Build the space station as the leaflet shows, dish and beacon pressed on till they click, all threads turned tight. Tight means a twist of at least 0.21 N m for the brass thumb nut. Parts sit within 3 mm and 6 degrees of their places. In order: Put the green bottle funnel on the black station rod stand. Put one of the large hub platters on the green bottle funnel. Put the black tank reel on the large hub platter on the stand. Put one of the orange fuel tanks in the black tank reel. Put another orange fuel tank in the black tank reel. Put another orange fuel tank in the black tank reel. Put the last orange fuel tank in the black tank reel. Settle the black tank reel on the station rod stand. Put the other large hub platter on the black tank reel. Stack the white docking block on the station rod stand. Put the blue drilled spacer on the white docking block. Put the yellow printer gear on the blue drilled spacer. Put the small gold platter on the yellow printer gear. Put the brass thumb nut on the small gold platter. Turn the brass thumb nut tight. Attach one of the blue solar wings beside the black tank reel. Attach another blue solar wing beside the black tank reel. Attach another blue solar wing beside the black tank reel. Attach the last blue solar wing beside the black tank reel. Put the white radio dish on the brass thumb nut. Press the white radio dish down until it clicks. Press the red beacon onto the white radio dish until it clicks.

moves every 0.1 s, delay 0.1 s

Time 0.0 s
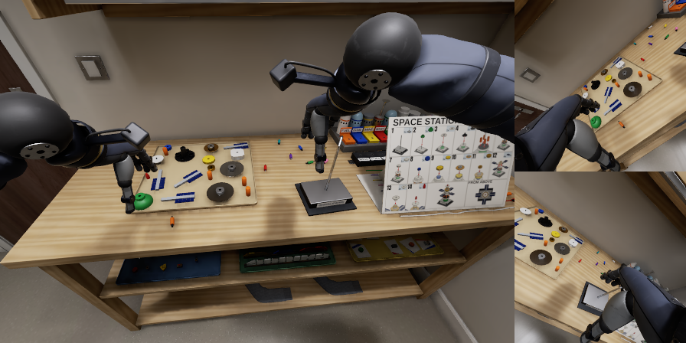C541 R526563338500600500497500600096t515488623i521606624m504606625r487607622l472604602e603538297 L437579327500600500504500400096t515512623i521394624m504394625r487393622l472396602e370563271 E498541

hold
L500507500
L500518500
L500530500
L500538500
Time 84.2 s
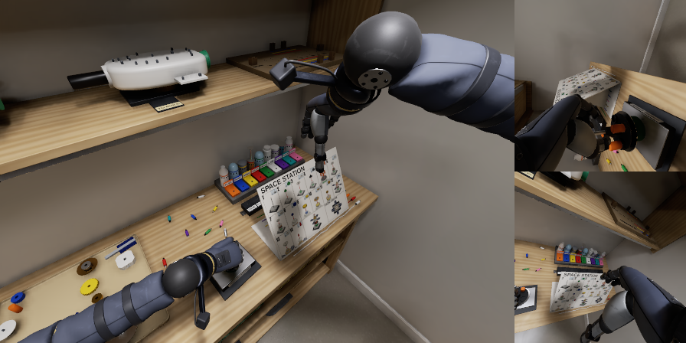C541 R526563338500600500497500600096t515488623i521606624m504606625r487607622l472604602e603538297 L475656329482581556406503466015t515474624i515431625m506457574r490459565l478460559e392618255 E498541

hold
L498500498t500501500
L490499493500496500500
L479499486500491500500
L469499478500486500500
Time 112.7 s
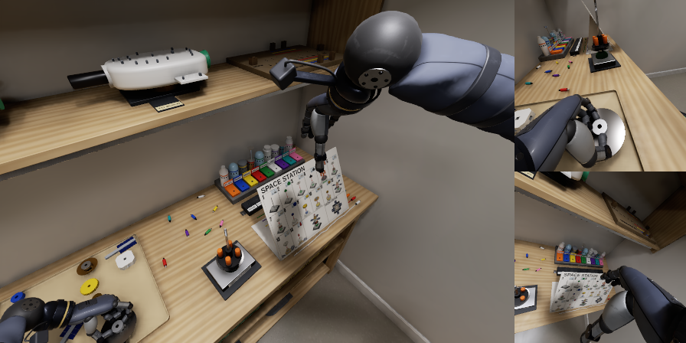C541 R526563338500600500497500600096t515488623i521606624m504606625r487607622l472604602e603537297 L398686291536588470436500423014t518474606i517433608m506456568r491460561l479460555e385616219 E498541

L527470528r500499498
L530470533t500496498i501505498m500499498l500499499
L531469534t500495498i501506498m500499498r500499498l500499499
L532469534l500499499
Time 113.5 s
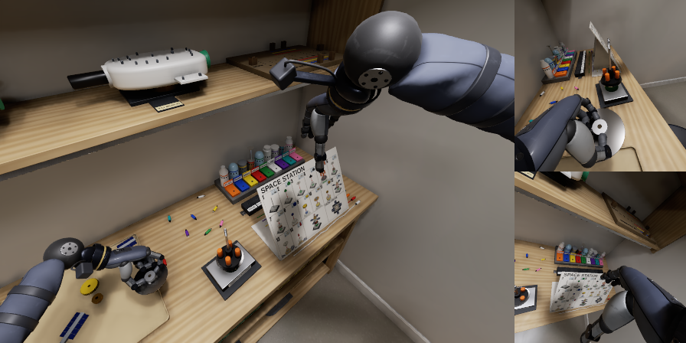C541 R526563338500600500497500600096t515488623i521606624m504606625r487607622l472604602e603537297 L422660316536588470436500423014t518474606i518433608m506455563r490458557l478458551e386617235 E498541

L532470534l501501502
L532469533
L532469532
L533470530
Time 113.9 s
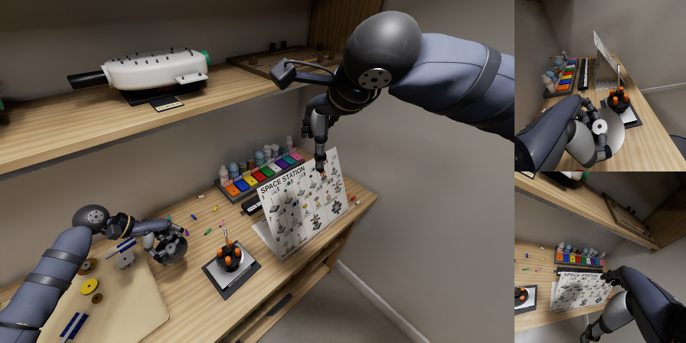C541 R526563338500600500497500600096t515488623i521606624m504606625r487607622l472604602e603537297 L434648329536588470436500423014t518474606i518433608m506456566r490458558l478459553e390617252 E498541

L533472528
L531476524
L529480517
L526486508
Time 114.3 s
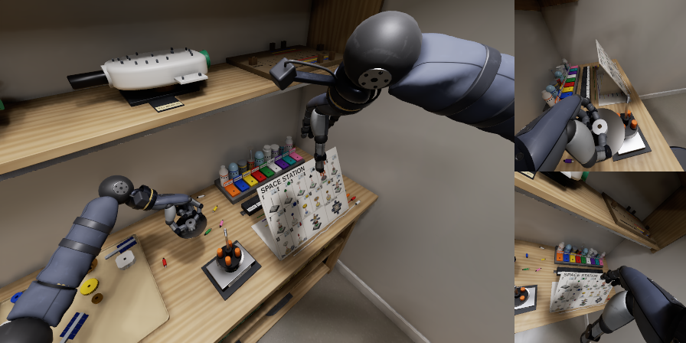C541 R526563338500600500497500600096t515488623i521606624m504606625r487607622l472604602e603537297 L450635343536588470436500423014t518474606i518433608m506456566r490458559l479459553e397615267 E498541

L522491501
L513495499
hold
hold
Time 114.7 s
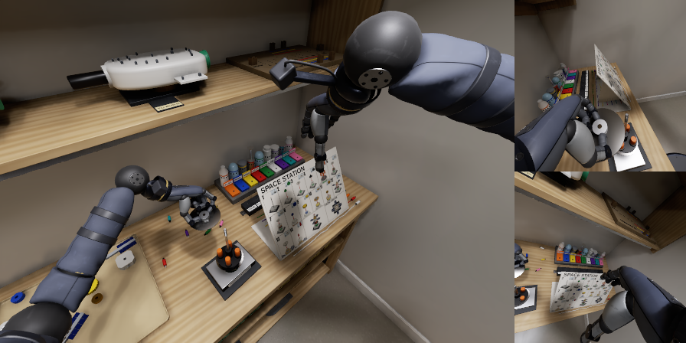C541 R526563338500600500496500600096t515488623i521606624m504606625r487607622l472604602e603537297 L459630346536589470436500423014t518474606i518433608m506456566r490458559l479459553e401615272 E498541

hold
hold
hold
L510500494e506505498
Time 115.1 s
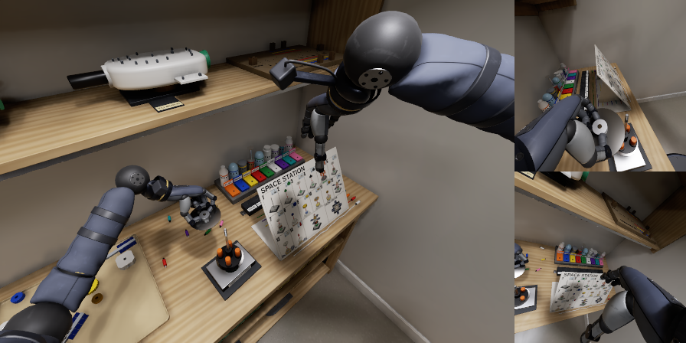C541 R526563338500600500497500600096t515488623i521606624m504606625r487607622l472604602e603538297 L459631346536588470436500423014t518474606i518433608m506456566r490458559l479459553e402615272 E498541

L520500489
L526500486500500501500
L527500486
L525500486
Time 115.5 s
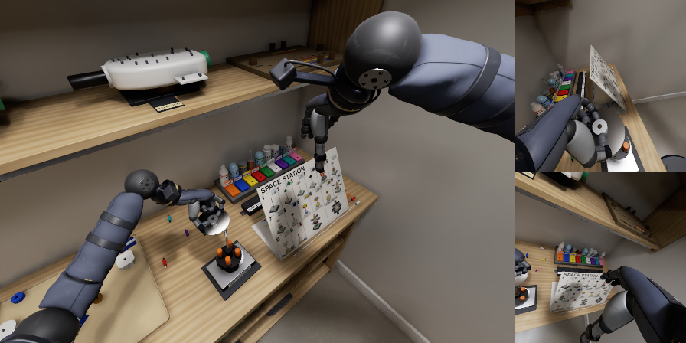C541 R526563338500600500497500600096t515488623i521606624m504606625r487607622l472604602e603538297 L467631341535589470436500423014t518474606i518433608m506456566r490458559l479459553e404617270 E498541

L520500489
L511500494
L504501498
L500503500
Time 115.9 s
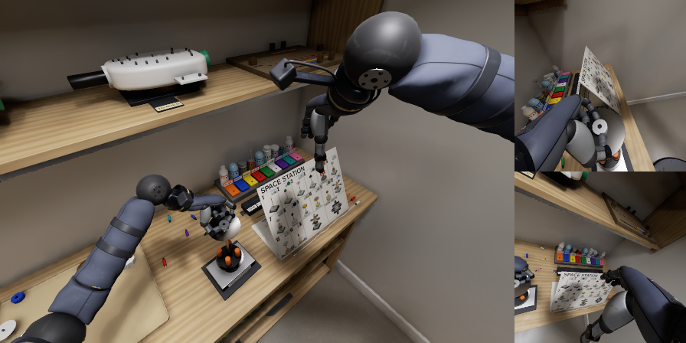C541 R526563338500600500497500600096t515488623i521606624m504606625r487607622l472604602e603538297 L474631337535589470436500423014t518474606i518433608m506456566r490458559l479459553e407620270 E498541

L500505500
L500506500
L500506500
hold
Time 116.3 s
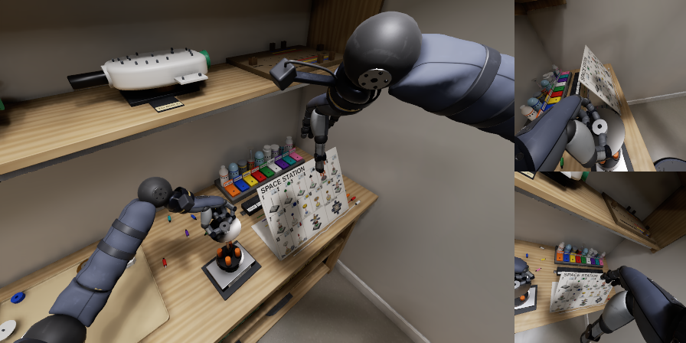C541 R526563338500600500497500600096t515488623i521606624m504606625r487607622l472604602e603538297 L474633337535589470436500423014t518474606i518433608m506456566r490458559l479459553e407620269 E498541

hold
hold
L500505499
L500511499
L500514500
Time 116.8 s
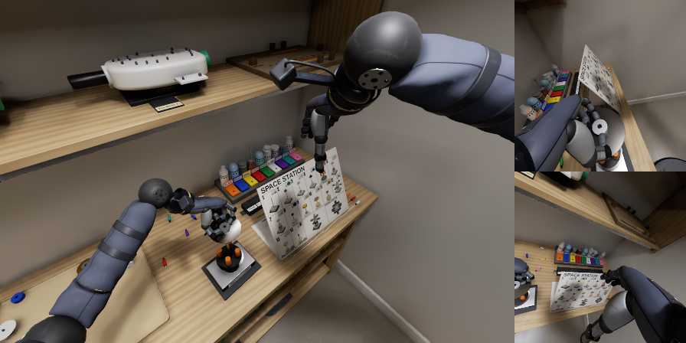C541 R526563338500600500497500600096t515488623i521606624m504606625r487607622l472604602e603538297 L474635337535589470436500423014t518474606i518433608m506456566r490458559l479459553e407621268 E498541

L500514500
L500511500
L500507500
L500503500
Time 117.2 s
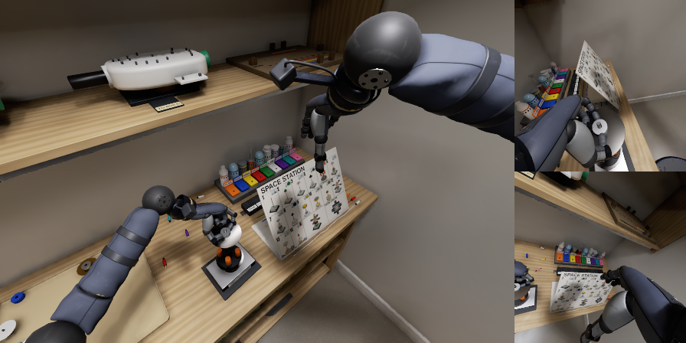C541 R526563338500600500497500600096t515488623i521606624m504606625r487607622l472604602e603538297 L474640337535589470436500423014t518474606i518433608m506456566r490458559l479459553e408622266 E498541

hold
hold
L500511500
L500522500
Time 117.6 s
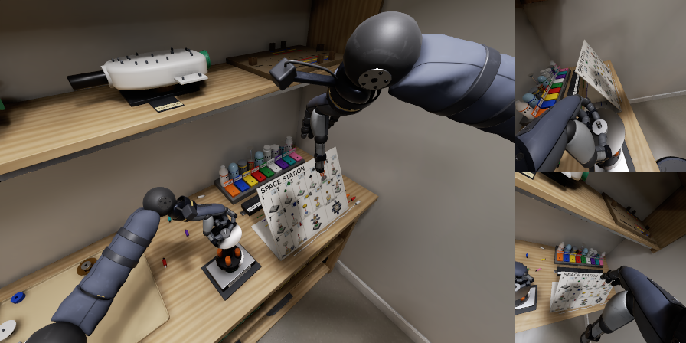C541 R526563338500600500497500600096t515488623i521606624m504606625r487607622l472604602e603538297 L474641337535589470436500423014t518474606i518433608m506456566r490458559l479459553e408622266 E498541

L500527499
L500527500
L500526500
L500523499
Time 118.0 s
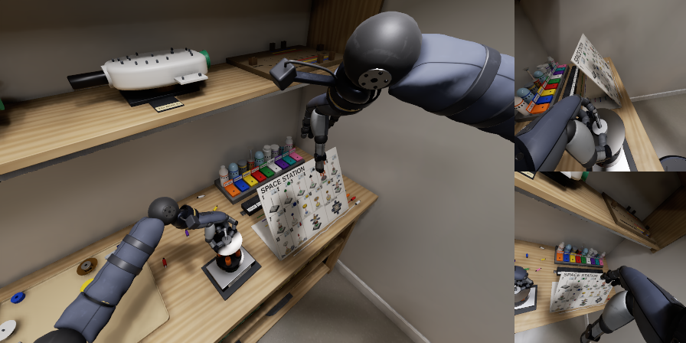C541 R526563338500600500497500600096t515488623i521606624m504606625r487607622l472604602e603538297 L474652337535589470436500423014t518474606i518433608m506456566r490458559l479459553e409624263 E498541

L500518500
L500512500t501499499i500502499m500500501
L500506500t500499500i500501500m500500501
Lt500501500i500499500m500500499
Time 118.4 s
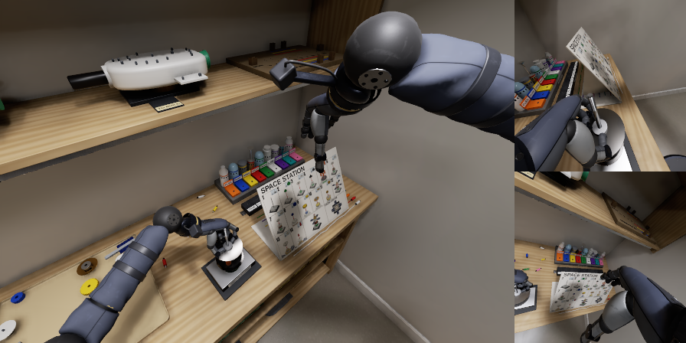C541 R526563338500600500497500600096t515488623i521606624m504606625r487607622l472604602e603538297 L474660337535589470436500423014t518474606i518433608m506456566r490458559l479459553e411626262 E498541

Lt499502500i500498500m500500499
Lt499504500i500496500
Lt499505500i500496500
Lt499507500i499494500m500500504r500500502l500501502
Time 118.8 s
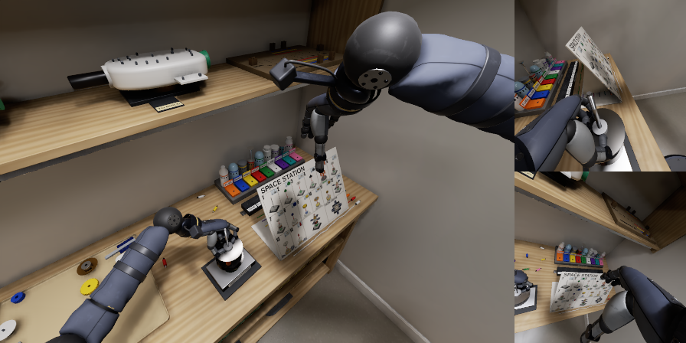C541 R526563338500600500497500600096t515488623i521606624m504606625r487607622l472604602e603538297 L475660337535589470436500423016t518475606i518431608m506456566r490458559l479459553e411626262 E498541

L499501499t499506500i499494500m500500506l500501504
Lt498504500i498495500m500500506l500501504
Lt500503500m500500504r500500502l500501504
L500500500t499500500i499499500m500500503r500502505
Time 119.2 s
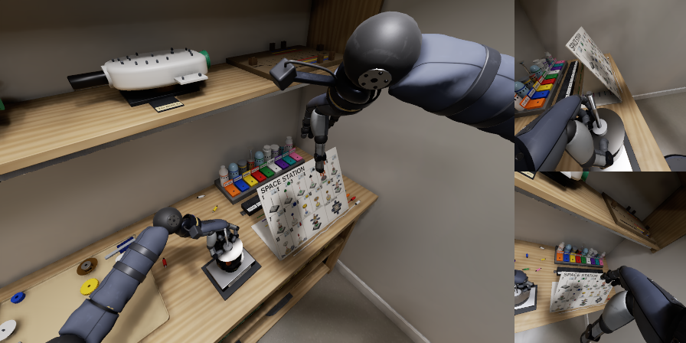C541 R526563338500600500497500600096t515488623i521606624m504606625r487607622l472604602e603538297 L474660337535589470436500423026t517482606i517425607m506456570r490458561l478460556e410626262 E498541

L500493500t499498500i500502500
L500485500t500495499i501505499m500500498r500501501l501499499
L500482501t500493499i501507499m500500497r500500497l501499497
L500484500t501500500i500499500m500500501r500500501l501500501
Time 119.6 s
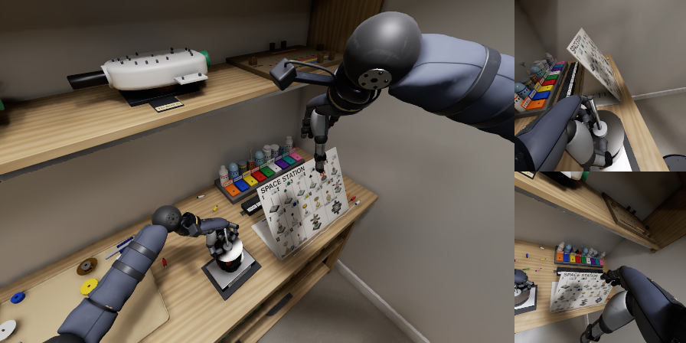C541 R526563338500600500497500600096t515488623i521606624m504606625r487607622l472604602e603538297 L474657337535589470436500423025t516481606i516426607m506456573r490460565l478461559e410625262 E498541

L500490500l500500502
Lr500500502l500500502
Lr500500501l500500501
hold
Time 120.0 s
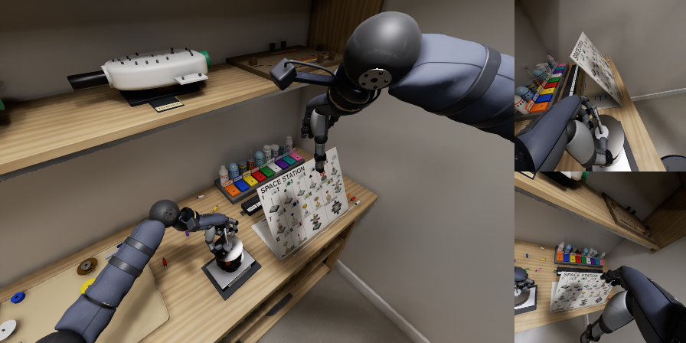C541 R526563338500600500497500600096t515488623i521606624m504606625r487607622l472604602e603538297 L474653337535589470436500423024t517480606i516425607m506456574r490460566l479461559e409624263 E498541

Li500500501
Lt500502504i499497506
Lt501509513i498488515
Lt499519517i498475515
Lt498526513i500474509
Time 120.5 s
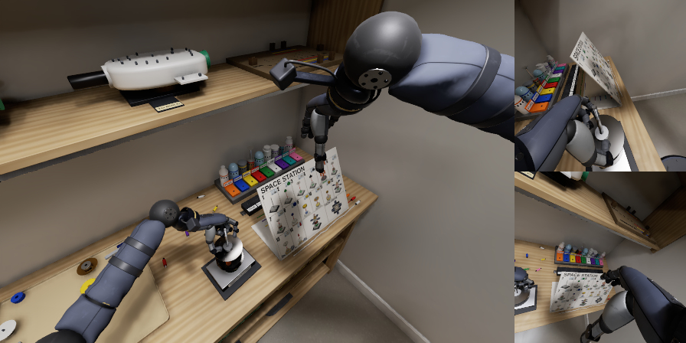C541 R526563338500600500497500600096t515488623i521606624m504606625r487607622l472604602e603538297 L474653337535589470436500423035t517486615i515416619m506456574r490460566l479461560e409624263 E498541

Lt500522504i501484502
Lt499513499
Li500499500
hold
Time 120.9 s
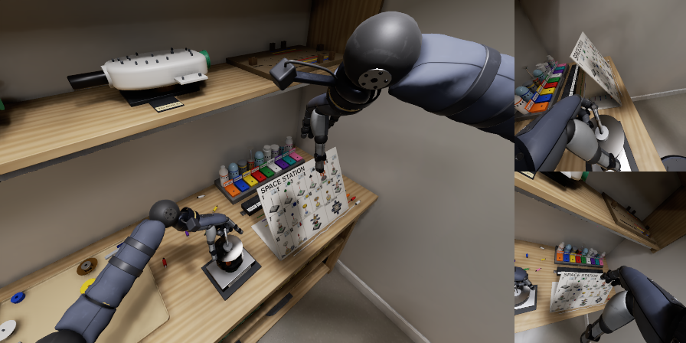C541 R526563338500600500497500600096t515488623i521606624m504606625r487607622l472604602e603538297 L474653337535589470436500423070t516511623i515395624m506456574r490460566l479461560e409624263 E498541

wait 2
L499500501
L491499507
L482498514
L476499517500498500500
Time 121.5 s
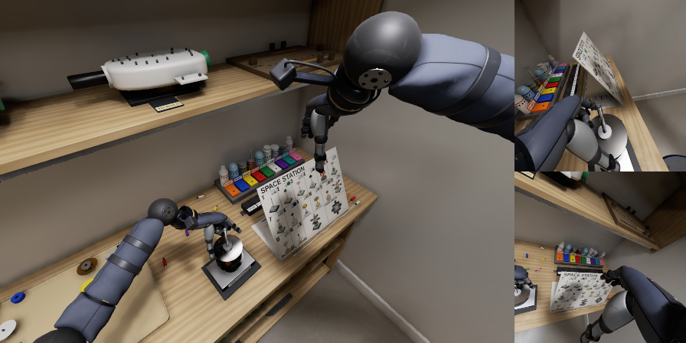C541 R526563338500600500497500600096t515488623i521606624m504606625r487607622l472604602e603538297 L472653340535589470436500423071t515512623i515395624m506456574r490460566l479461560e409624264 E498541

L472500517500496500500t500491501i500504501
L467503512500493500500t500483501i500512501
L463506508501489501500i500512501
L459510501501485501500t500493500i500509499
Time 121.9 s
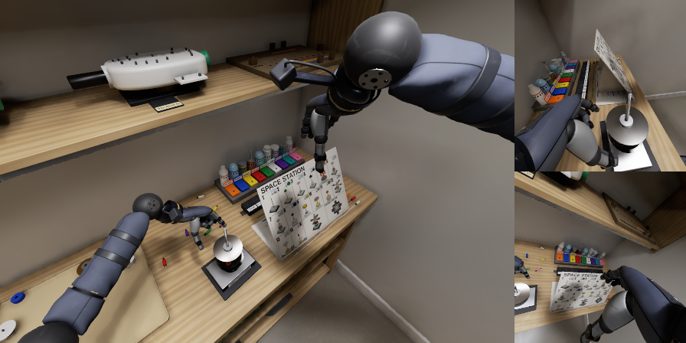C541 R526563338500600500497500600096t515488623i521606624m504606625r487607622l472604602e603538297 L459653346537589473442500418054t515500624i515405626m506456574r490460566l479461560e405621265 E498541

L457512497501482501500t500495500i500501500
L455513495500480501500t500491500i500506500m500500498r500500498l500500498
L455512496500479501500t500499500i500502500m499500500r500499500l501500500
L456513496500479501500m500500501r500500501e491503471
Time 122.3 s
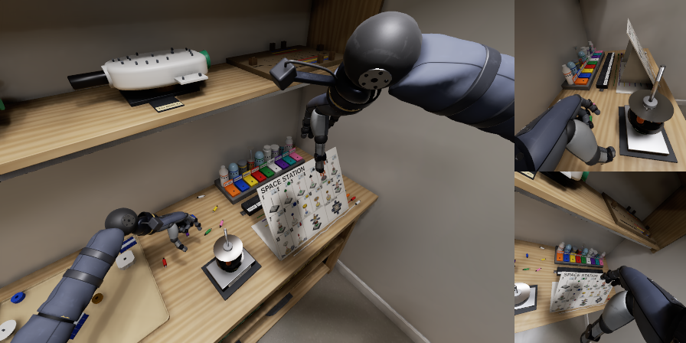C541 R526563338500600500496500600096t515488623i521606624m504606625r487607622l472604602e603538297 L440658345542590485467500406042t515491624i515412626m506456573r490460565l478461559e398622254 E498541

L457513496500480501500m500500501r500500501l500500501e494504473
L457513495500480501500
L456513496501480501500
L456513496501480501500
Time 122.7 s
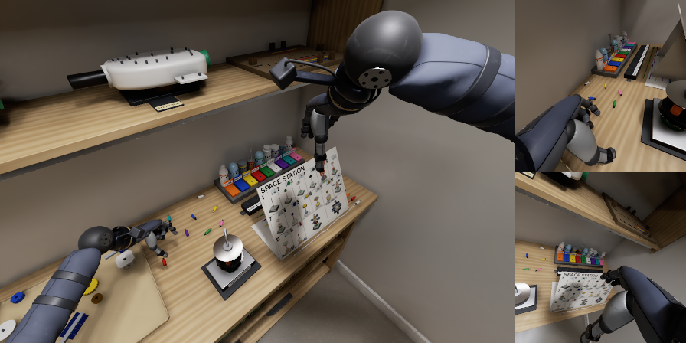C541 R526563338500600500497500600096t515488623i521606624m504606625r487607622l472604602e603537297 L421664344544590498497500400045t515494624i515412625m506456574r490460566l478461560e394623242 E498541

L456513496500480501500
L457513496499480501500
L457513496499480501500
L457513495500480501500
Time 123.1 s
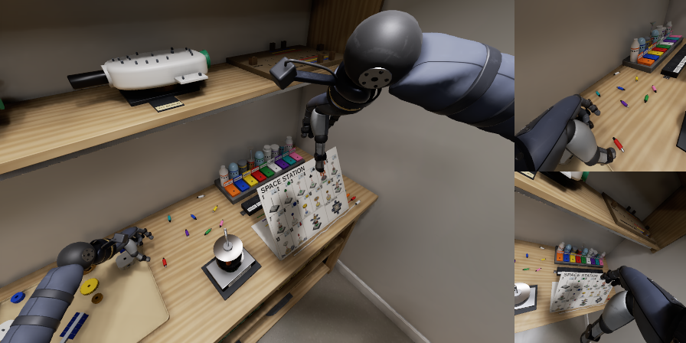C541 R526563338500600500497500600096t515488623i521606624m504606625r487607622l472604602e603537297 L405669343542590510523500403045t515494624i515412625m506456574r490460566l478461560e394623235 E498541

L457513495500480501500
L458513496500480501500
L459512497499480502500
L466511497499483501500
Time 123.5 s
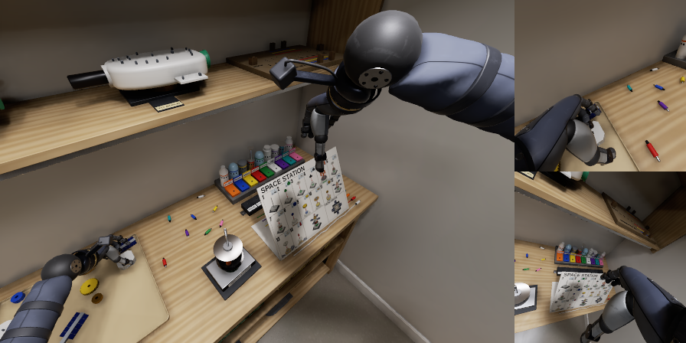C541 R526563338500600500497500600096t515488623i521606624m504606625r487607622l472604602e603537297 L383675341535591523554500416045t515494624i515412625m506456574r490460566l478461560e396625232 E498541

L475508498500488501500
L486504499500493501500
hold
L500500500
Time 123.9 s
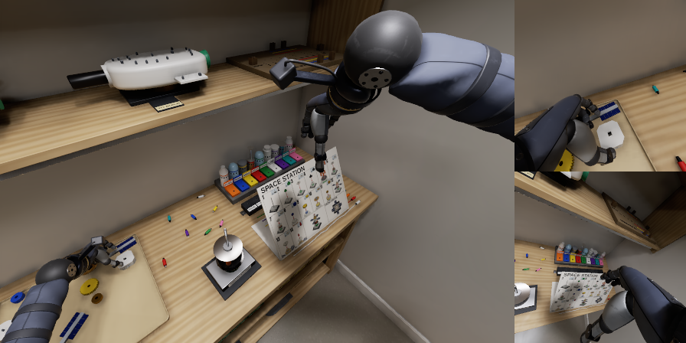C541 R526563338500600500497500600096t515488623i521606624m504606625r487607622l472604602e603537297 L374678341531591527567500425045t515494624i515412625m506456574r490460566l478461560e398627232 E498541

hold
hold
L503508502
L505516504
L505519504
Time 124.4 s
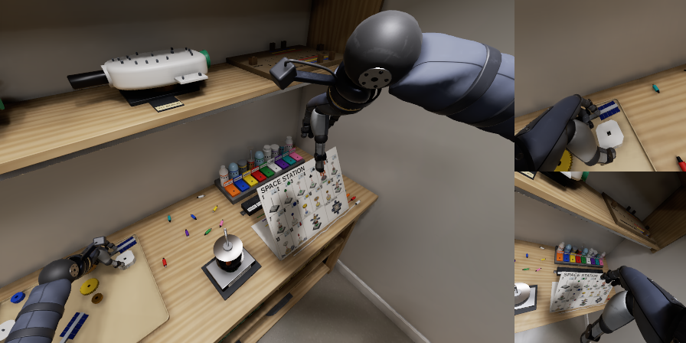C541 R526563338500600500497500600096t515488623i521606624m504606625r487607622l472604602e603537297 L375680341531591527567500425045t515494624i515412625m506456574r490460566l478461560e399627233 E498541

L503518503500501501500t499495500i500504500
L502516502t499494500i500505500
L501514500500500500500t500494500i500505500
L500509499t500495500i500505500
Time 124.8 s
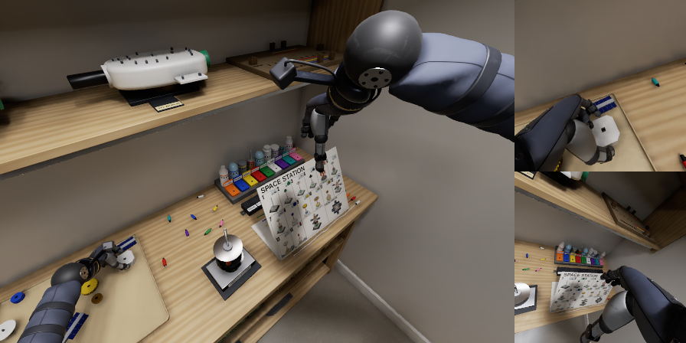C541 R526563338500600500497500600096t515488623i521606624m504606625r487607622l472604602e603537297 L376688343530591527566500425039t515490624i515416625m506456574r490460566l478461560e401628236 E498541

Li500505500
L500500500t500497500i500505500
Lt501500500i500501500
Lt501495500i501505500m500500499r500500499l501500499
Lt501490499i501509499m500500497r500500497l501500497
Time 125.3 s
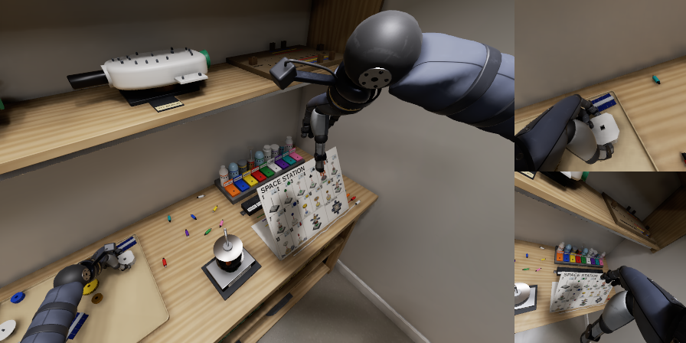C541 R526563338500600500497500600096t515488623i521606624m504606625r487607622l472604602e603537297 L376689342530591527566500425035t515487624i515419625m506456574r490460566l478461560e402628236 E498541

Lt500488499i501511499
Lt500487499i501512499m500500497r500500497l501500497
L500498500i501512499m500500497r500500497l501500497
L500491500m500500497r500500497
